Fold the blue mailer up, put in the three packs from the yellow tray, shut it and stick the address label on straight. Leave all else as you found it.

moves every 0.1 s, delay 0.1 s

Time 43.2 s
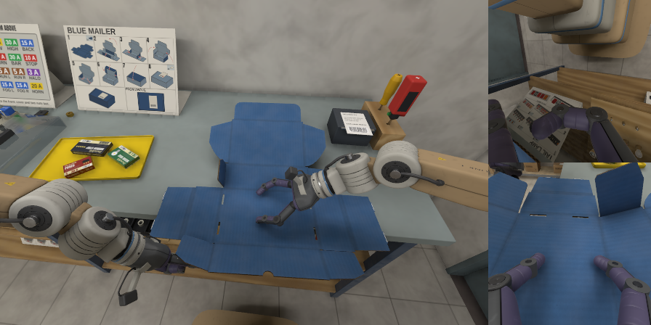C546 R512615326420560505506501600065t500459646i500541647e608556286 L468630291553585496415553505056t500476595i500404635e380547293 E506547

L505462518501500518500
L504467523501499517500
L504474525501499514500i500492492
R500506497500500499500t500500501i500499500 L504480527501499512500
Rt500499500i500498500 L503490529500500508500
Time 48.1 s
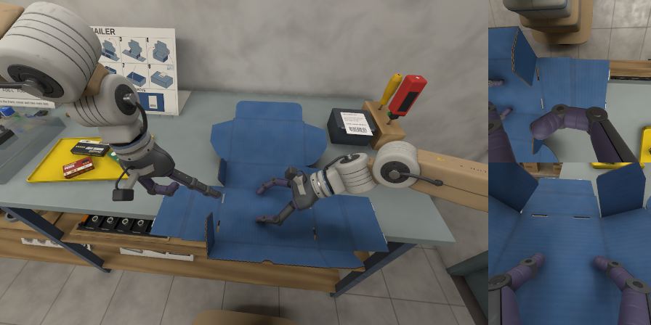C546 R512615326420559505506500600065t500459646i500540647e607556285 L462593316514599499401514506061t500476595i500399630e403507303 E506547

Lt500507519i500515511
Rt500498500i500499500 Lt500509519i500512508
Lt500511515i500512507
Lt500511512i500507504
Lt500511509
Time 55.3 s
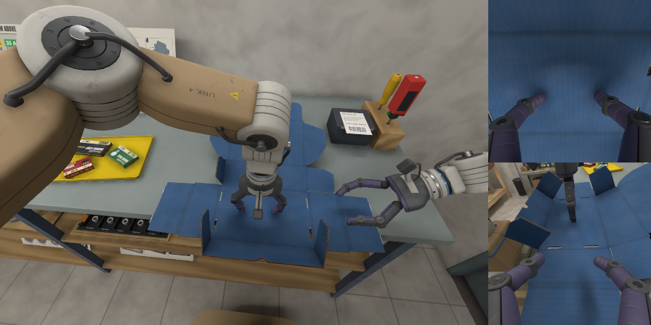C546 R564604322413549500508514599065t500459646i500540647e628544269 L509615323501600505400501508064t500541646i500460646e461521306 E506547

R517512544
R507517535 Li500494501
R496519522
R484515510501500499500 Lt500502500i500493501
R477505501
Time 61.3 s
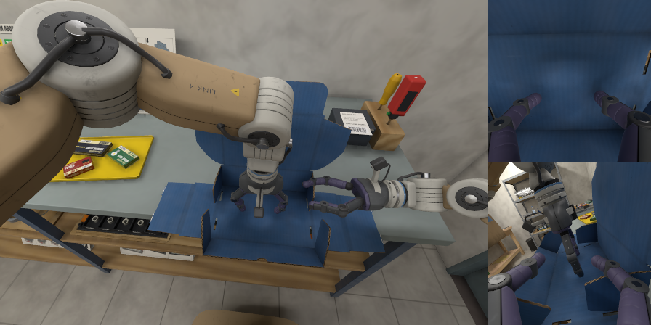C546 R538594320401508506509535593062t500459646i500537647e625568261 L510612322501600505400501508071t500541646i500453647e461519306 E506547

Ri500516498 L508462475495502489500i500506499e475479503
Ri500516498 L507468467495502489500e475486504
Ri500515498 L503481457496501493500e483493503
L498494450498500497500e494497501
L495502445i500501500
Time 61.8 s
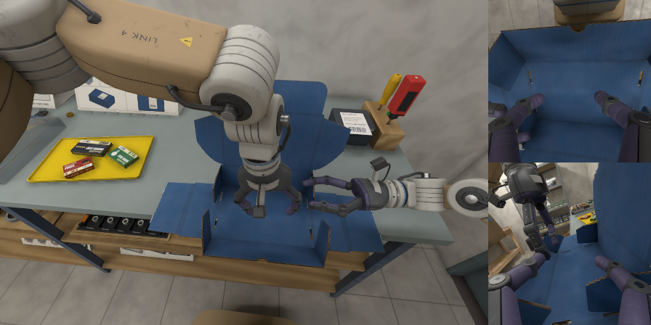C546 R538594320401508506509535593066t500459646i500541647e625568261 L514596309517599499402517510066t500541646i500459646e451510307 E506547

Ri500513499 L494506448
L495514458
Ri500512499 L497522471
L497530483
Ri500511499 L498531491
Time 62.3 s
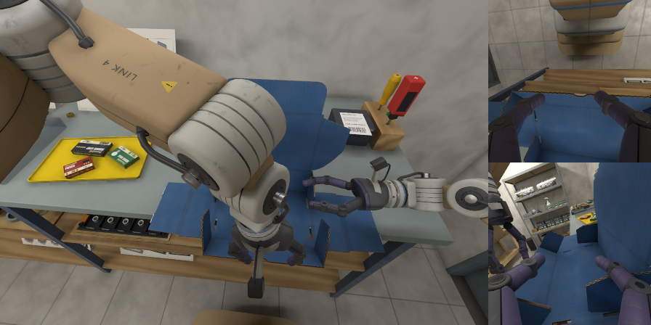C546 R538594321401508507509535593067t500459646i500542647e625568261 L512602286517599499402517510065t500541646i500459646e454513308 E506547

L499518502
Ri500511499 L500501511
Ri500511499 L501490517
Ri500510499 L501487518e492489500
L501488520
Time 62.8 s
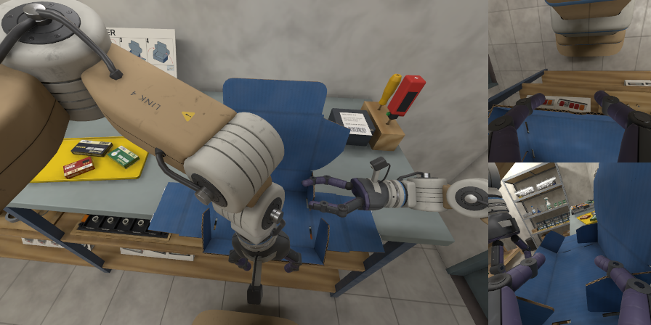C546 R538594321401508507509535593066t500459646i500542647e625568261 L512608288517599498402517510065t500541646i500459646e455518309 E506547

R500507499497500500500 L501490521t500499500
R500509498503500500500 L501491522
R499512495509500499500i500510500 L501493521
R498514494513501499500 L501495516
R498513494512501499500i500509500 L500497510
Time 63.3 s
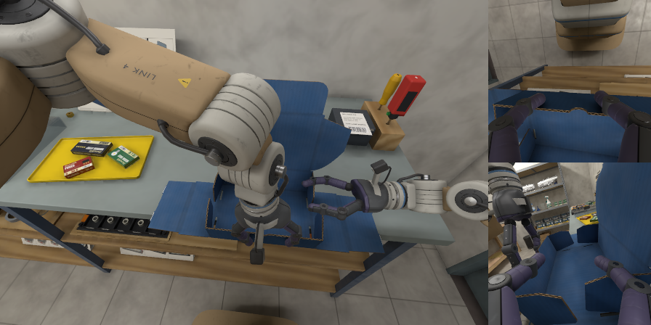C546 R538595320401508507509526596066t500459646i500542647e625568261 L513603298517599498402517510065t500541646i500460646e452515309 E506547

R499510496507500499500 L500498506
R499508498502500499500i500506499 L500498506
R499506498505500499500i500502499
R499507497510500499500i500500499
R499506497508500500500i500498500 Li500499501
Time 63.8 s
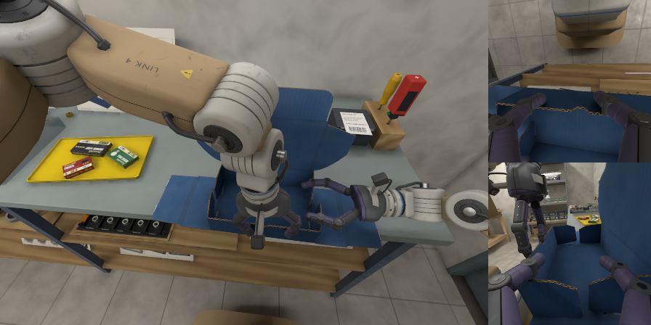C546 R538599318401509509510509599072t500459646i500548647e626569258 L513603302517599498402517510064t500541646i500460646e451514308 E506547

Rt500503499
Rt500513498i500480499
Rt500522496i500466495 Li500499500
Rt500522495i500462491
Rt500507499i500481496 Li500500499
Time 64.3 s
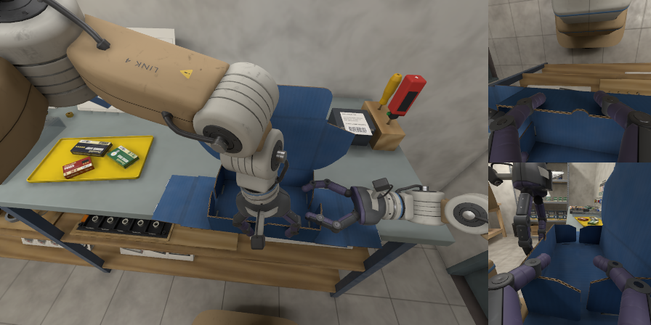C546 R538600317401509510510502599034t500475644i500526644e626570258 L513603302517599498402517510065t500541646i500459647e451514309 E506547

Rt500494502i500502502
Rt500488503i500514505
Rt500489502i500516504 L491497500t500489500i500510500
Rt500491501i500515503 L474493500500501500500t500488500i500512500
Rt500494501i500514502 L459490501500502500500t500488500i500512500
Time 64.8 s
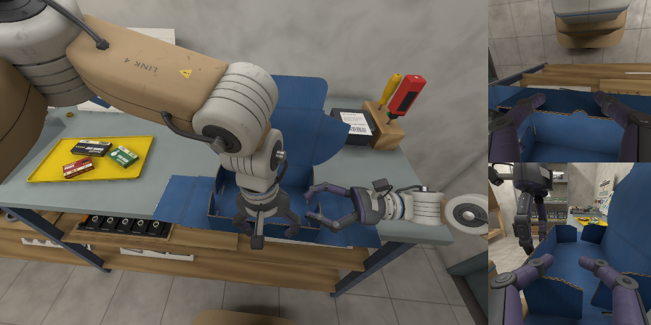C546 R537600317401508510510502600035t500469645i500521644e626570258 L512602302517599498402517510061t500538646i500461646e450514309 E506547

Rt500495501i500513502 L452490502500503500500t500497499i500505499e455490504
Ri500512501 L450491504500502498500t500489497i500515496e446494502
Rt500498500i500512501 L448494505499501493500t500497499i500504499e430500498
L444498505499500489500t500490498i500513497
Rt500499500i500508501 L442500505499500486500t500504502i500496502
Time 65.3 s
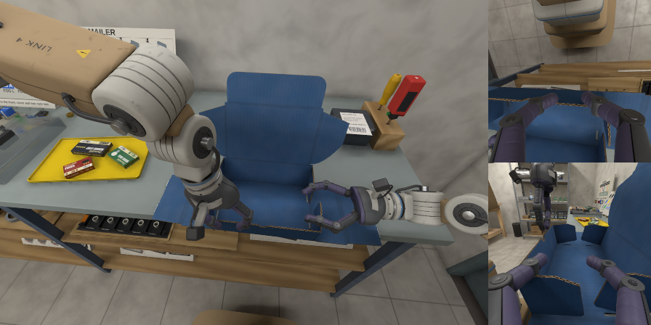C546 R537599317401508510510502600053t500461646i500530646e626569258 L487598304524597498404524513028t500523644i500478645e414513310 E506547

Rt500499500 L444502506500500486500i500495502
Ri500508500 L445504508500499485500
L449507508500499484500
L454511509499498482500
L459513510500498482500
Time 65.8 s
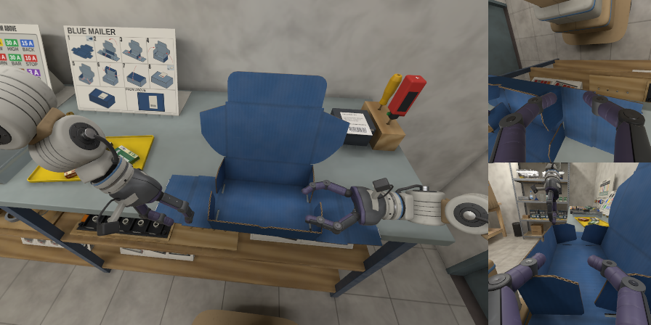C546 R538599317401509510510502600056t500460646i500532646e627569258 L461600308550587498414549512035t500526646i500475646e374528288 E506547

L460515511500498481500
L459517511501498481500
L459519512501498482500
L459522512501497484500
L458527513501497487500
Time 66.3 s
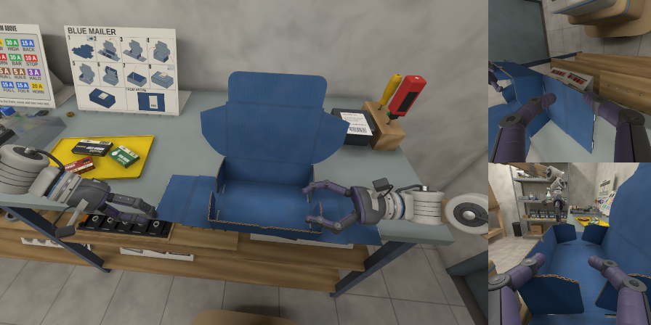C546 R538599318401509510510502600057t500459646i500533646e627570258 L440609315575566500434575509036t500527646i500474646e363538269 E506547

L465525510501498490500
L481514505
L496503501
hold
hold
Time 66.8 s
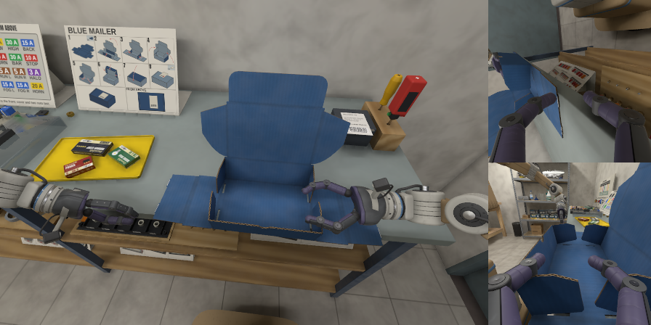C546 R538599318401509510510502600057t500459646i500533646e627570258 L429617318582557502443582508036t500527646i500474646e364541269 E506547

hold
hold
L502498500
L503498500
hold
hold
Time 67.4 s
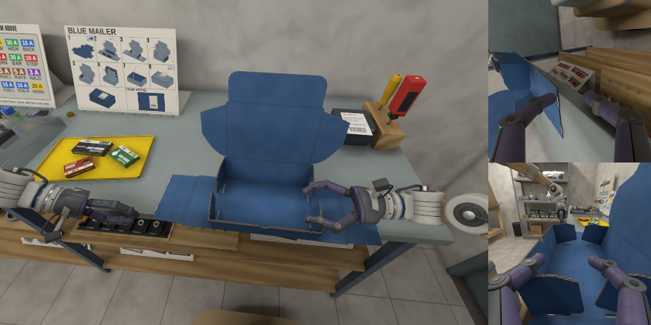C546 R538599318401509510510502600057t500459646i500533646e627570258 L430617319582557502443582508036t500527646i500474646e364541269 E506547

hold
L509491502488495498500t500508500i500492500e503496508
L518484505476490497500t500520500i500480500
L523480508470489496500t500530500i500469500
L522482506470489496500t500524500i500474500
L522482506469489496500t500515499
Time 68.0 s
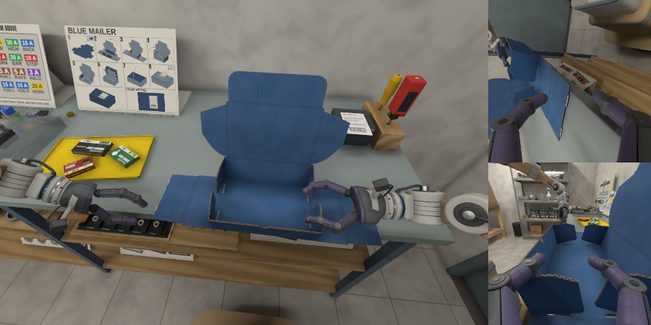C546 R538599318401509510510502600057t500459646i500533646e627570258 L435612320584554496447582480072t500545647i500457647e366540274 E506547

L522481506469488496500
L522481506470489495500
L522481506469488495500
L522482506469488495500i500499500
L522482506470488496500
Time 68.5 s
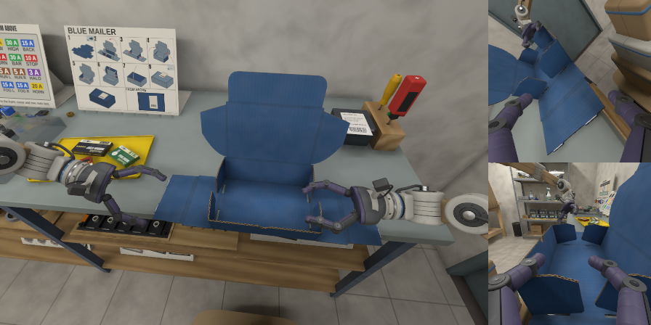C546 R538599317401509510510502600057t500459646i500533646e627570258 L446603323590543487461560430102t500560646i500441647e370542281 E506547

L522481505470489496500
L522481505470489495500
L522481505469488495500
L523483505471489495500
L528491505481493494500e508513508
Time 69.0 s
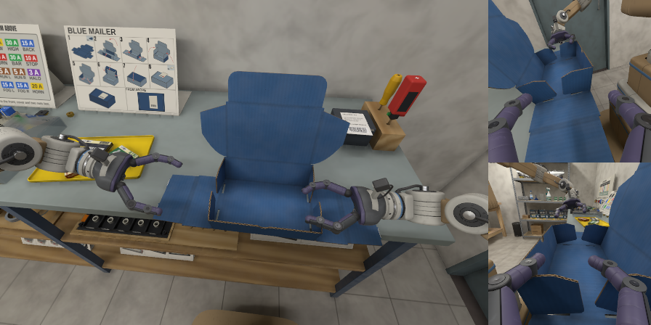C546 R538599317401509510510502600057t500459646i500533646e627569258 L459593327595527487483511402103t500560646i500441647e372548283 E506547

L536498506491497493500e514516513
L540502507497499492500e519519517
L540503507499499492500
L538504505500499493500
L537504503500499494500
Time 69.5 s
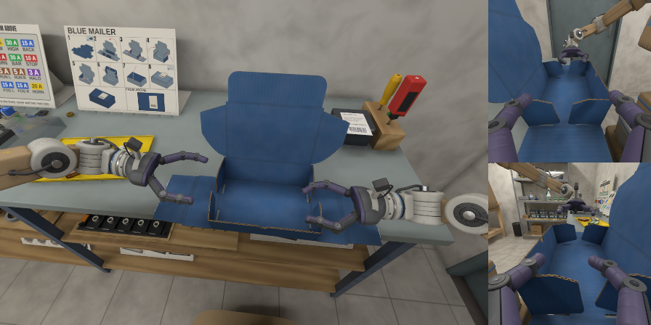C546 R538599317401509510510502600057t500459646i500533646e626570258 L475592330598515487487499401103t500560646i500441647e379555289 E506547

L532504501500499496500
L526505499
L516503498
hold
hold
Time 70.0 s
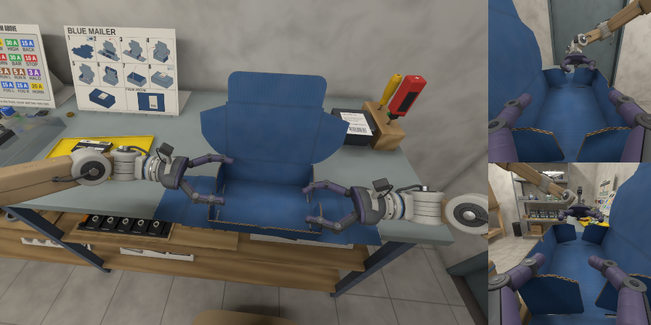C546 R538599317401509510510502600057t500459646i500533646e626569258 L489594331599509488488499401103t500560646i500441647e387562294 E506547

hold
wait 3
L499500499
hold
hold
hold
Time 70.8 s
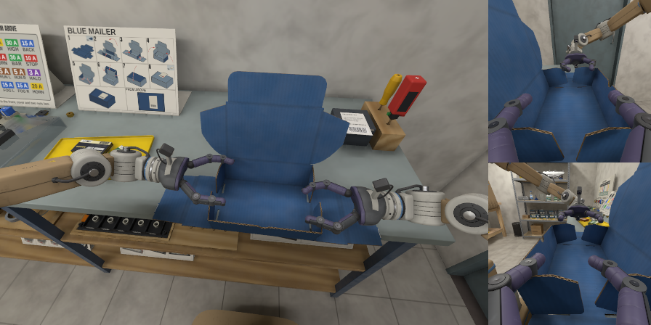C546 R538599317401509510510502600057t500459646i500533646e626570258 L489594331599509488488499401103t500560646i500441647e387562294 E506547

L500503500
L499508499
L499510499
L499510499
L500506499
R501504501
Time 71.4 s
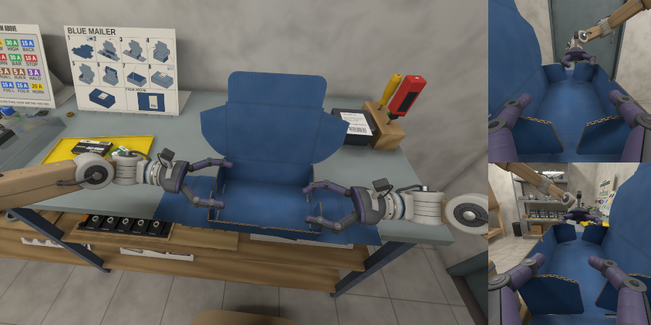C546 R538599317401509510510502600057t500459646i500533646e626570258 L489599331599508488488499401103t500560646i500441647e388564294 E506547

R501500501
R501495501
R501487501500500500500 Lt500499500
R501482500
R500485499t500499500i500503500
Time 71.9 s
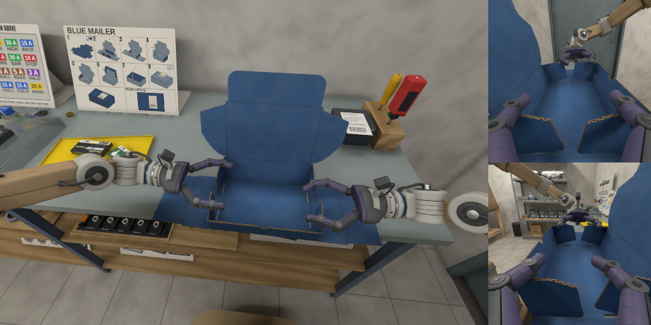C546 R538596318401509510510502599062t500460646i500538646e627568257 L489599330599509488488500401104t500561646i500440647e388564293 E506547

Lt500499501i500501500
hold
Li500502500
hold
hold
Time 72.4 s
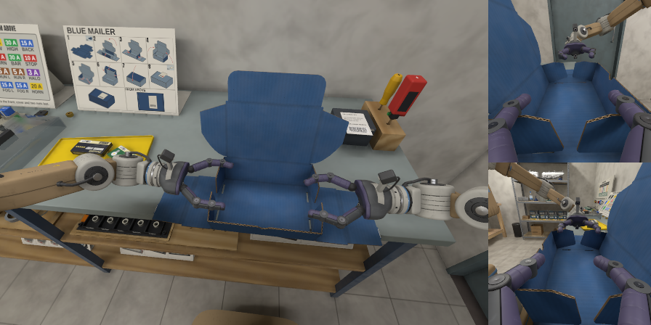C546 R538594317401509510510502599065t500459646i500540646e628568257 L489599330599509488488500401104t500560646i500440646e388564293 E506547

R500499498 Lt500498500
Li500502501
hold
R500499499 Li500503501
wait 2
R514496499500500498500t500512500i500488500 L500502499t500489500i500512500
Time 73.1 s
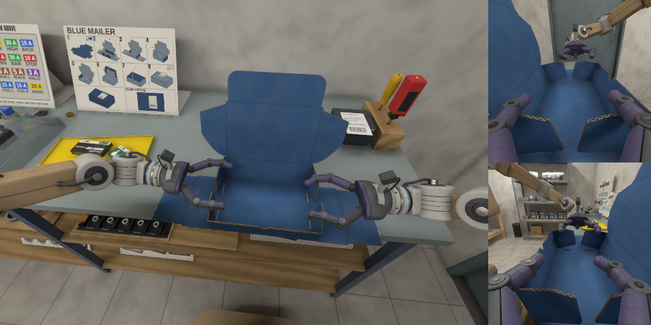C546 R538594317401509510510502599065t500459646i500540646e628568257 L489599330599509488488500401103t500559646i500440647e388564293 E506547

R528493499500501495500 L500502500
R536492499500501494500t500512500i500488500 L501502500t500490500i500512500
R535492499500500494500t500503499i500495499 L501502499t500494500i500512500
R535491499500500495500t500511497i500484496 L501502499i500513500
R534493498502500494500t500503499i500496499 L500502499t500495500i500505500
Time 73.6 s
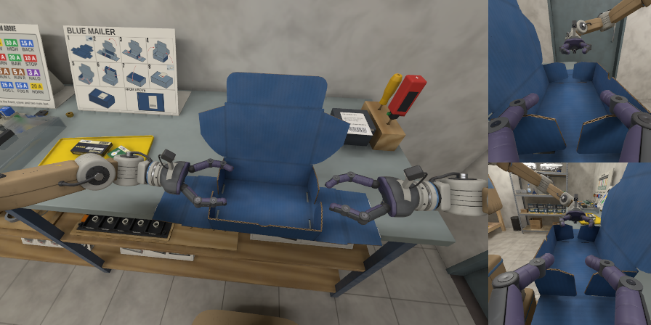C546 R553591317402517511511501599039t500472646i500527646e634559252 L489599331599509488488500401078t500548646i500454646e388564293 E506547

R530503493512496492500t500511498i500486497 L500502499t500493500i500505500
R526513487522492489500t500496502i500506503 L500502499t500491500i500505500
R524519484528489488500 Lt500495500i500514499
R523519483529489488500 L500503499t500485498i500530494
R523519484529489488500 Lt500477495i500538489
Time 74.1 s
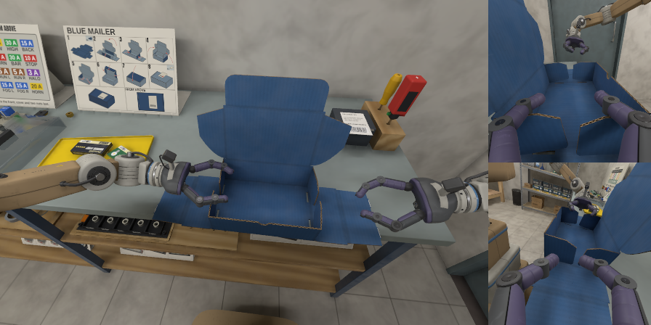C546 R568597312405530509499469595033t500474646i500524647e637551249 L489599331599509488488500401060t500541646i500464646e389565294 E506547

R523518484528489488500i500501500e505486494 L501502499500500500500t500480496i500523494
R523518485528489487500 Lt500494499i500501501
R524517486529489487500 L500501499t500506502i500486506
R523517486529489488500 L500501499t500510503i500483506
R523516486529489488500 L500502499t500509502i500485503
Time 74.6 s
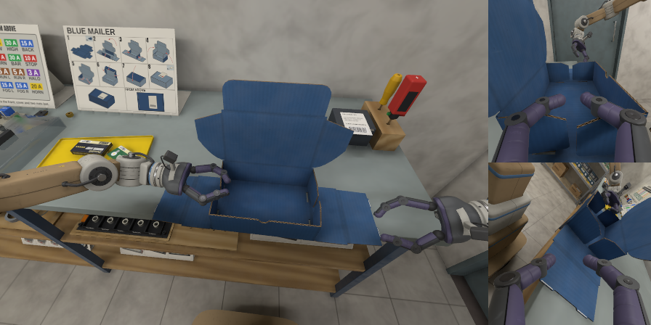C546 R580607305411545511472430566036t500473646i500526647e640546243 L490600331599509488488500401026t500525644i500482643e389565294 E506547

R523516487529489487500 L500503500500500500500t500507501i500488502
R523515487529489487500 Lt500505501i500490501
R523515487529489487500 Lt500504501i500491501
R521513488527490488500 Lt500503501
R513507492518494492500 Lt500503500i500493501
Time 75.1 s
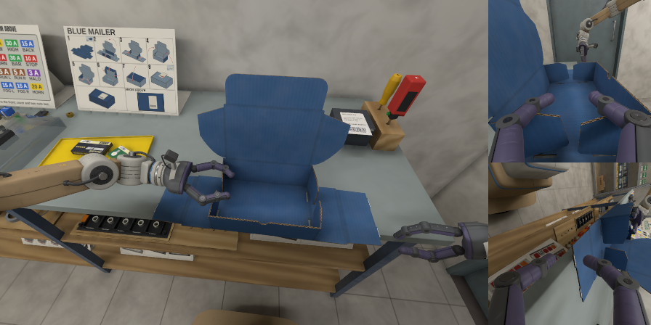C546 R592615300419555520449417523036t500473646i500526647e642543236 L490599331599509488488502401046t500534646i500471646e389565295 E506547

hold
hold
R499499500 Li500495500
Lt500501500
hold
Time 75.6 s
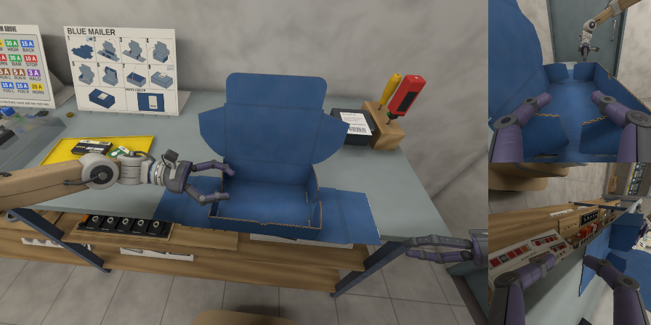C546 R595617298422557524443418507036t500473646i500526647e642543233 L490599332599509488488502401053t500537646i500467647e389565295 E506547

Lt500492500i500507500
R499498499500499500500 L497506498t500484498i500518497
L497506498497500500500t500477494i500530491
L497505497t500480494i500526490
Lt500494498i500508497
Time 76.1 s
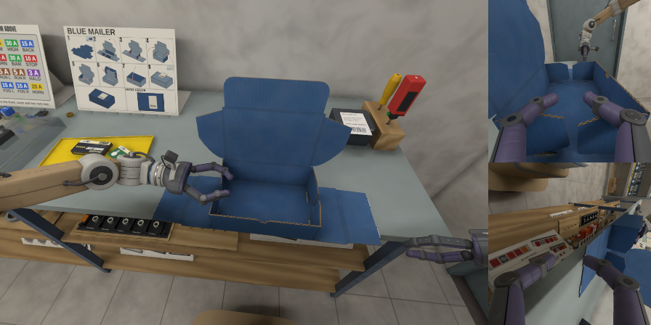C546 R595617298421557523443418507036t500473646i500526647e642543233 L490600331599509488488500401014t500518642i500488642e389565294 E506547

L498502497t500505502i500493503
L498501497t500510504i500486506
L498502497499500500500t500510503i500487505
L498503497t500508502i500489503
L498504497t500506501i500491502
